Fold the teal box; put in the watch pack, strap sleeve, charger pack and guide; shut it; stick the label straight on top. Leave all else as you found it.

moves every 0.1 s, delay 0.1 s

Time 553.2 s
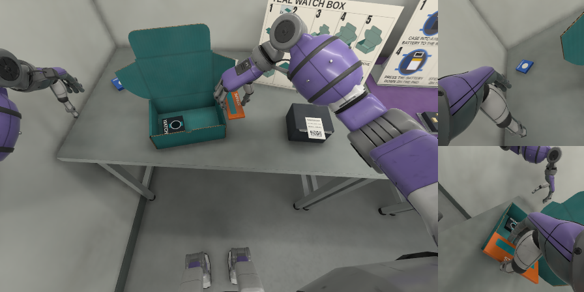C560 R513603350494600506402496482045t515514624i521573625m504574626r488570621e581572296 L398600352500600500525500403087t515504624i521402625m504402625r488402622e398575257 E494560

R471501497
R471501498
R471505500
R472509502t501512498i500492499m500494499r500499500
R472511503500500500500t501507499i500494500m500495500
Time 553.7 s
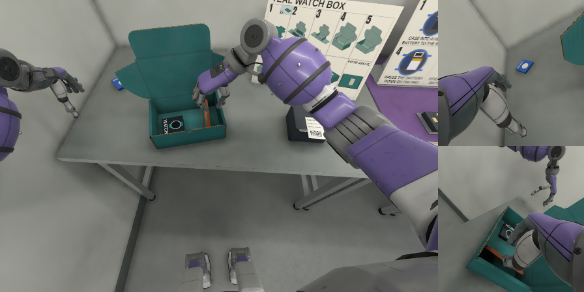C560 R497605349495600505402496482023t516528623i520565624m504568624r488570621e570573299 L398600352500600500525500403087t515504624i521402625m504402625r488402622e398575257 E494560

R507497499t499498502i501501502m500498501r500496500
Rt499497502i500500501m500497501r500496500
Rt499498502i500499501m500496501r500495500
Rt500503500i500496500r500496500
Rt500504500i500496500m500495500r500496500
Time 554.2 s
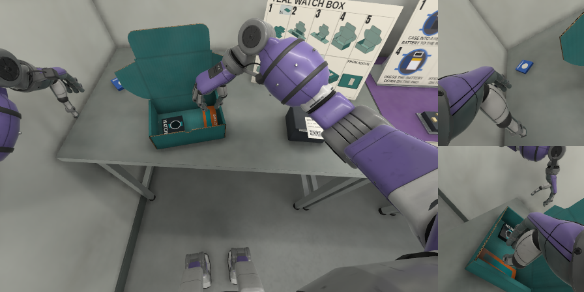C560 R497605349494600506402496482017t515530624i521561625m504562626r488564621e569573300 L397600352500600500525500403087t515504624i521402625m504402625r488402622e398575257 E494560

Rt500505500i500495500m500494500r500496500
Ri500496500r500496500
Rt500504500i500496500m500494500r500496500
Rt500504500i500495500m500494500r500495500
Rt500504500i500495500m500495500r500495500
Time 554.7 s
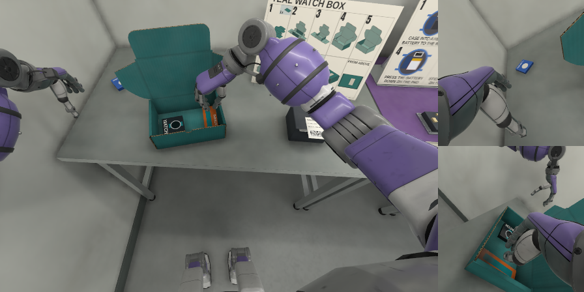C560 R498605349495600506402496482004t515536624i521555625m504554626r488558621e569573299 L398600352500600500525500403087t515504624i521402625m504402625r488402622e398575257 E494560

Rt499504500
Rt499498501i500504502m500497498r500497500
Rt499482503i500523504m501490486r501491493
Rt500467502i498540501m502487467r503481474
Rt501460500i497541498m502493458r502485457
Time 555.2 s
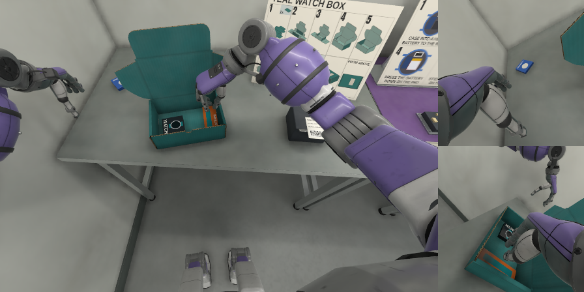C560 R498605349495600506402496482010t514529626i521565629m505544617r488549618e569573299 L398600352500600500525500403087t515504624i521402625m504402625r488402622e398575257 E494560

Rt501466496i496529496m501501467r501496456
Rt501479496i496519495m500504483r500503471
Rt500489497i497511496r500503487
Rm500502497r500501495
Rm500502497
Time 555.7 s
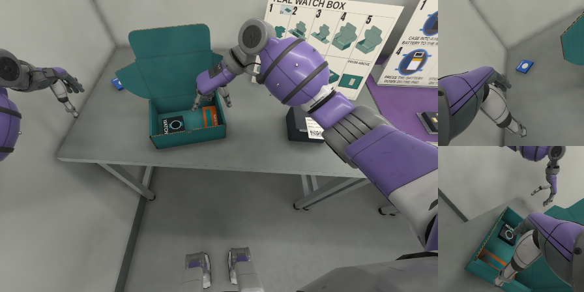C560 R498605349495600506402496482067t515489623i516600625m506542577r490540567e569573299 L398600352500600500525500403087t515504624i521402625m504402625r488402622e398575257 E494560

R503497500500501500500t500509501i500496500
R509491501499502499500t500512501i500490500
R513487502498503499500t500512501i500490500
R515484502498504499500t500509499
R515484502498504498500i500498497
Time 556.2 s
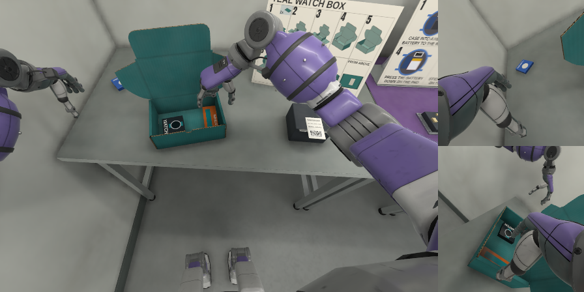C560 R503600350496600504401496487051t515501624i515590626m506544575r490540566e573571300 L398600352500600500525500403087t515504624i521402625m504402625r488402622e398575257 E494560

R515486502498503498500t500505496i500498496
R515486502498503499500t500505500i500496500m500500499
R515486502498503499500t499500500i500499498m500500499
R515486502499504498500t500501501i500499500
R514485502499504498500t500505501i500494499m500500499r500500499
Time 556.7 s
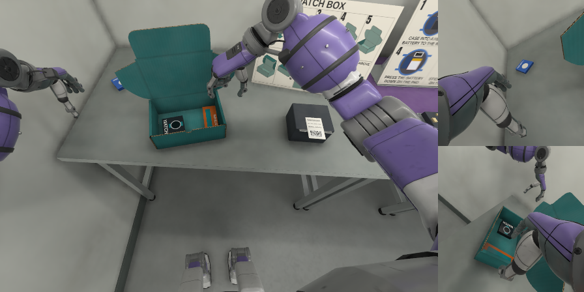C560 R511592350499600501400499493044t515506623i515586623m506544574r490540566e578568300 L398600352500600500525500403087t515504624i521402625m504402625r488402622e398575257 E494560

R511488501499503499500t500499499i499501498m500500501r500500501
R505495501499501500500t500500499i499500500m500500501r500500501
Rt500504501i500497500m500500499r500500499
Rt500498499i500502499m500500501r500500499
Rt500500501i501499500m499500500
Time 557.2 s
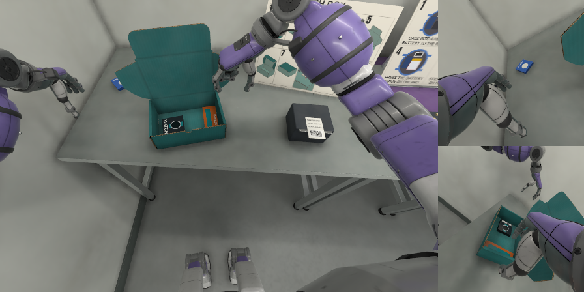C560 R514589351500600500400500496039t515509623i515583623m506544574r490540566e579566301 L398600352500600500525500403087t515504624i521402625m504402625r488402622e398575257 E494560

Rt500504500i500496499m500500498r500500499
Rt500511500i501489499r500500497
R500500499i501491499m501500497
Rm500500497r500500497
Rt500501500i500500501m500500497r500500497
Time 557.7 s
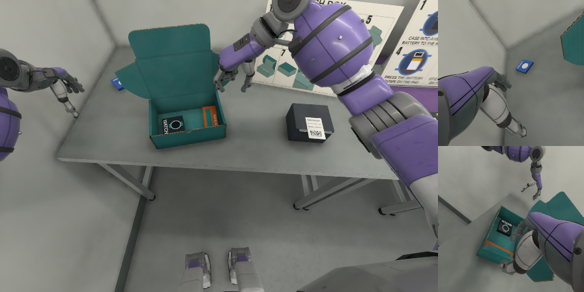C560 R514589350500600500400500495027t515517623i516575621m506544571r490540563e579566301 L398600352500600500525500403087t515504624i521402625m504402625r488402622e398575257 E494560

Ri500501500m500500497
Rt501498500m500500497r500500497
R500500500500501500500t499499500
R501497499500506500500t499495501i500505502m500499500r500501500
R503495499499510500500t499487502i499513504m500500505r500500505
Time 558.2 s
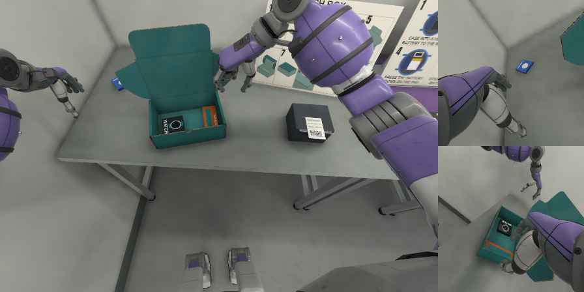C560 R514589350500600500400500497028t515517623i516576621m506544567r490540559e579566300 L398600352500600500525500403087t515504624i521402625m504402625r488402622e398575257 E494560

R504494499499513500500t500482501i499515504m500500506r500500507
R503493499499514500500t500485500i499515502m500501506
R503493499500513500500r500500503
R503494499500513501500m500500502
R503494498499513501500
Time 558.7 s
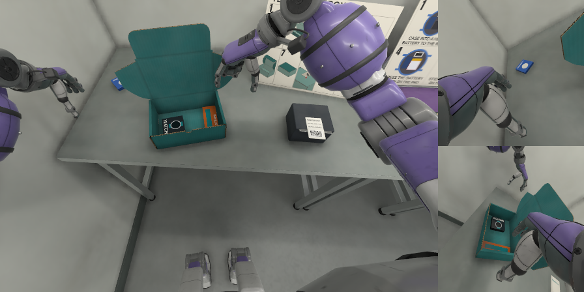C560 R516586350499600499403499523057t515498624i515596625m506544574r490540566e584567297 L398600352500600500525500403087t515504624i521402625m504402625r488402622e398575257 E494560

R503493498499513500500
R503493498499513500500
R503494498499514500500
R504494499499514500500
R504494499499513500500
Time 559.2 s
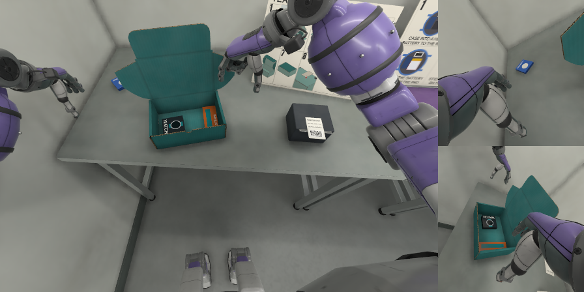C560 R517582348498600497411500545057t514497624i515596625m506544575r490540566e587568296 L398600352500600500525500403087t515504624i521402625m504402625r488402622e398575257 E494560

R504494499499513500500
R503494499500513500500
R503493499500513500500
R504493498499513501500
R504493498499513501500
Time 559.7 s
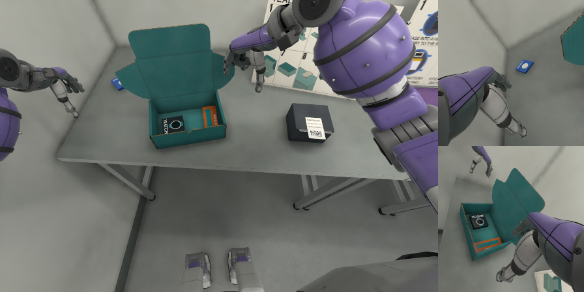C560 R519578348497600497426500567057t514497624i515596625m506544575r490540566e589568294 L398600352500600500525500403087t515504624i521402625m504402625r488402622e398575257 E494560

R503494498499513500500
R502496500500513500500
R501498501500512501500
R501499501499511501500
R501499502499512501500
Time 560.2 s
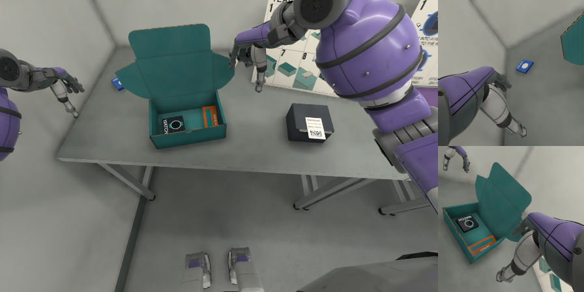C560 R520577348495600497442500581057t514497624i515596625m506544575r490540566e589568294 L398600352500600500525500403087t515504624i521402625m504402625r488402622e398575257 E494560

R501499502500512501500
R501499501500512502500
R501499501500512502500
R501499502500512501500
R500499502500511501500
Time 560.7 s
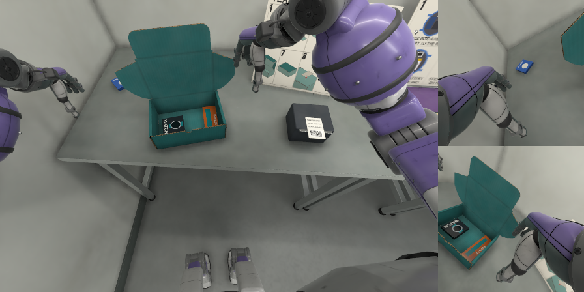C560 R521576348491600498462499592057t514497624i515596625m506544575r490540566e588569294 L398600352500600500525500403087t515504624i521402625m504402625r488402622e398575257 E494560

R500498502500512501500
R500499501500512501500
R501499501500512501500
R501499501499512502500
R501499502499512502500
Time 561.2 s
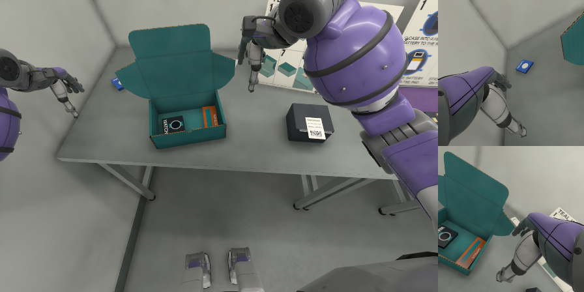C560 R521575349488599499485499599057t514497624i515596625m506544575r490540566e584570295 L398600352500600500525500403087t515504624i521402625m504402625r488402622e398575257 E494560

R501499502500512501500
R501499501500512501500
R501499501500511501500
R501499501500511501500
R501499501500512501500
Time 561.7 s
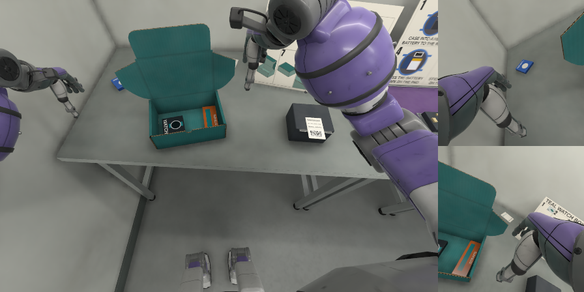C560 R521575350485599502505499600057t514497624i515596625m506544575r490540566e581571296 L398600352500600500525500403087t515504624i521402625m504402625r488402622e398575257 E494560

R501500501500512501500
R501500502499512501500
R500499501499511501500
R500499501500507501500
hold
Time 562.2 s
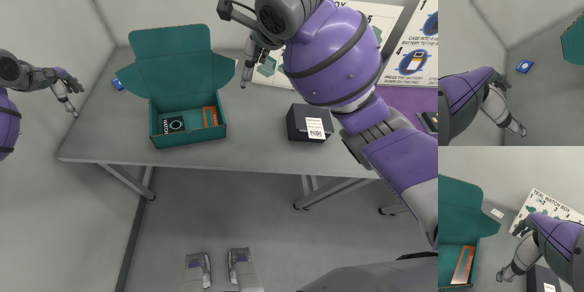C560 R521574351484599505527500596057t514497624i515596625m506544575r490540566e576572298 L398600352500600500525500403087t515504624i521402625m504402625r488402622e398575257 E494560

hold
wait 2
Lt500502500i501498500m500499500r500507500
Lt500505499i502495499m501496500r500535492
Lt500507499i503494499m502493500r501554470
Lt500506499i502495499m502493500r502549453
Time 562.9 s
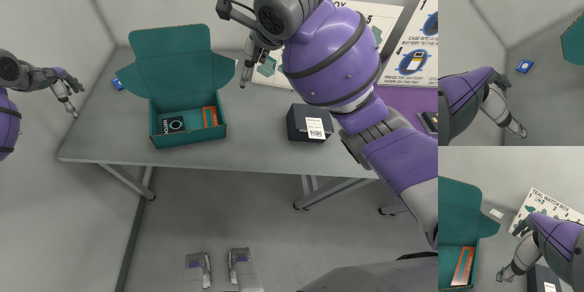C560 R522574351484599505527500596057t514497624i515596625m506544575r490540566e576572298 L398600352500600500525500403095t515509624i523398625m505398625r488436613e398575257 E494560

Lr502525454
Li500499500
Lr501499490
Lr500499496
B501500500
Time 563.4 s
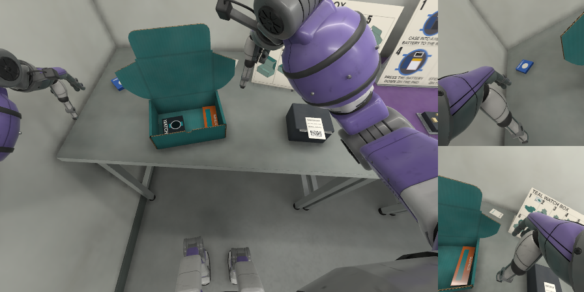C560 R522574351484599505527500596057t514497624i515596625m506544575r490540566e576572298 L398600352500600500525500403096t515512623i523394624m506394625r490460567e398575257 E494560

B508500499
R500500500 B521501498
B535501497
B546501497
B555501496
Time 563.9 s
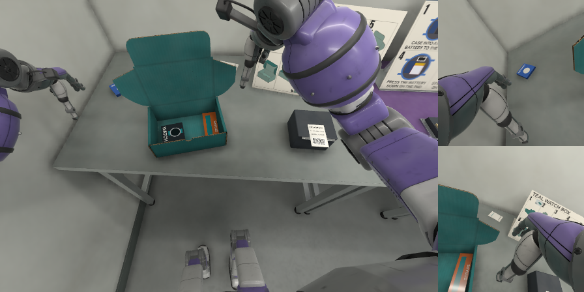C560 R522574351484599505527499596057t514497624i515596625m506544575r490540566e577572296 L398600352500600500525500403096t515512623i523394624m506394625r490460566e399575255 E494560

B561501495
B561501495
B559502496
B553502496
B546501496
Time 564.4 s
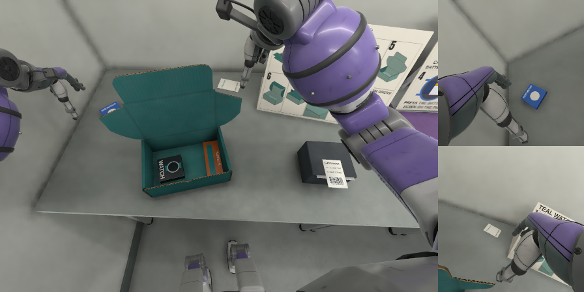C560 R522574351484599505527500596057t514497624i515596625m506544575r490540566e577572294 L398600352500600500525500403096t515512623i523394624m506394625r490460566e399575253 E494560

B533500497
B520500498
hold
hold
hold
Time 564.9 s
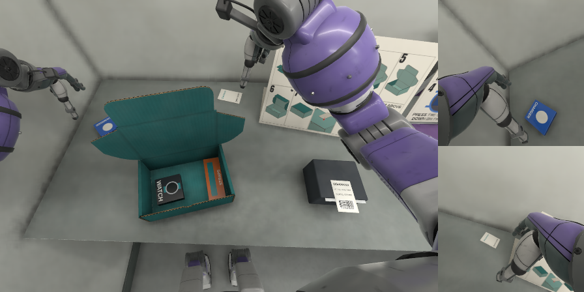C560 R522574351484599505527500596057t514497624i515596625m506544575r490540566e576572298 L398600352500600500525500403096t515512623i523394624m506394625r490460566e398575257 E494560

hold
hold
hold
hold
hold
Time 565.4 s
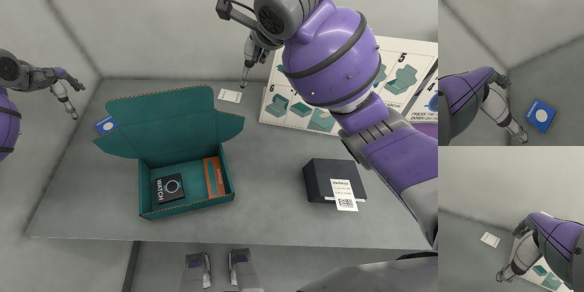C560 R522574351484599505527500596057t514497624i515596625m506544575r490540566e576572298 L398600352500600500525500403096t515512623i523394624m506394625r490460566e398575257 E494560

hold
R498507512500500501500t500502500i500498500 L502504501500496499500t500495501i500501500m500501500
R495514524t500504501i500497501 L503508500501492499500t500493501i500505501m500505500
R494518529501501502500t501509501i501492501m500500498r500500499 L504510500501491499500
R494518529501501502500t500503500i500498500m500500499r500500501 L504509500502491499500i500504501m500505500
